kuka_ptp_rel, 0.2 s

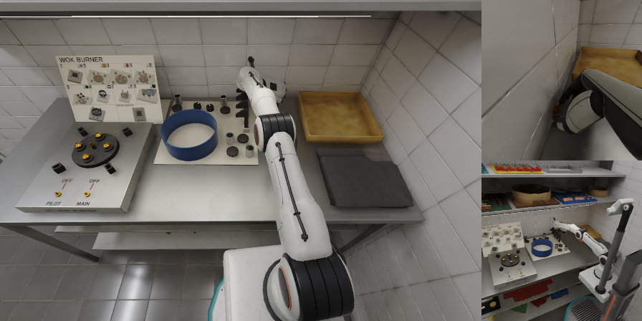R joints -3 73 34 -72 67 117, 967 -112 24, 58 -8 -81, -10 -99 2, 19, tips 21 38 176, 22 95 178, 9 62 106, -14 57 94, -30 56 85. Torso joints 512. Base. Camera 18 149 711, 60 -6 -80, -10 -100 0

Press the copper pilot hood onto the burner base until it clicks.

PTP_REL {A1 0.05, A2 2.05, A3 -3.07, A4 0.31, A5 0.69, A6 -1.24}
GRIP(19.3)
